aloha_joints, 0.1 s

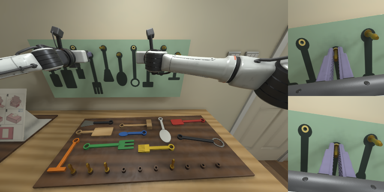R joints 112 13 -99 76 -158 60 -92, 751 -35 455, 100 2 2, 2 -100 -1, 11. L joints 116 50 -103 87 26 -39 77, 751 308 457, 100 2 0, 2 -100 0, 11. Torso joints 312. Base. Head -1 27. Camera 159 -1 491, 89 -1 -45, -1 -100 0
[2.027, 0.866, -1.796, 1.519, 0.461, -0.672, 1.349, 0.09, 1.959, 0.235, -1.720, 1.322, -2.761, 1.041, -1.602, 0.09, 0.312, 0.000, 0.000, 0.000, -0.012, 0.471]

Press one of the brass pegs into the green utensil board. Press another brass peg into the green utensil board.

[1.993, 0.822, -1.793, 1.436, 0.452, -0.632, 1.351, 0.00, 1.935, 0.203, -1.727, 1.229, -2.767, 0.983, -1.611, 0.00, 0.312, 0.000, 0.000, 0.000, -0.012, 0.471]
